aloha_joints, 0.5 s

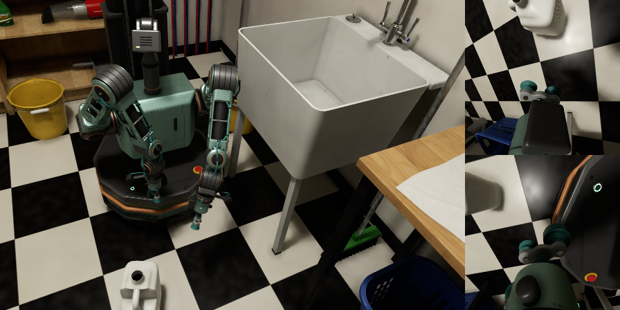R joints 150 -9 34 140 9 -12 -61, 315 -89 344, -3 -1 -100, -100 -5 3, 0. L joints 142 -10 21 109 -9 -12 -99, 531 0 392, 24 -35 -91, -78 48 -39, 40. Torso joints 65. Camera 1216 -289 1481, -62 36 -70, 43 90 9
[2.485, -0.169, 0.358, 1.895, -0.154, -0.214, -1.730, 1.00, 2.614, -0.163, 0.594, 2.436, 0.161, -0.203, -1.058, 0.00, 0.065]

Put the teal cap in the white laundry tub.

[2.485, -0.174, 0.358, 1.887, -0.150, -0.227, -1.729, 1.00, 2.413, -0.271, 0.904, 2.412, 0.406, -0.058, -0.755, 0.00, 0.066]
